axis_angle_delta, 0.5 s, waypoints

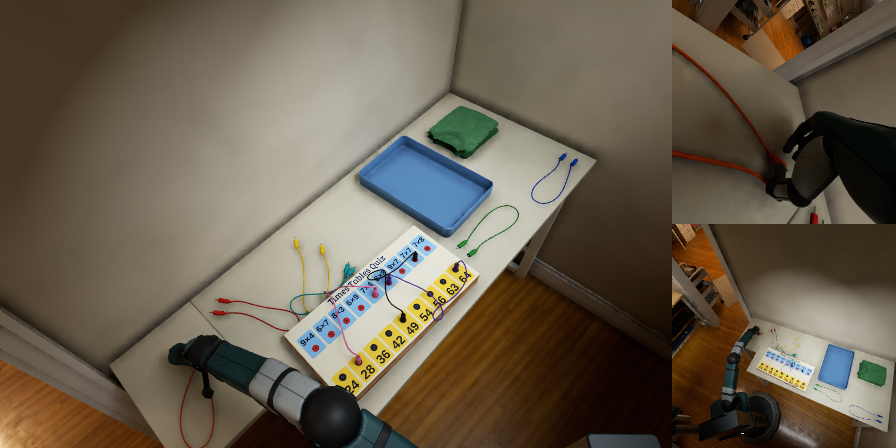R 711 -376 11, -4 -32 -95, 99 -12 0, 11, tips 18 29 106, 18 65 108, 6 44 74. Base. Camera 248 27 1098, 8 -61 -79, -100 -2 -8

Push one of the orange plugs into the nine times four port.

position: 0.0 0.0 -1.2; rotation: -0.72 -0.05 0.69 1.0; gripper: 0.3; thumb: 0.0 0.5 -0.2; index: 0.0 -0.8 -0.2; middle: 0.0 0.0 -0.2
base: 0.0 0.0 0.0
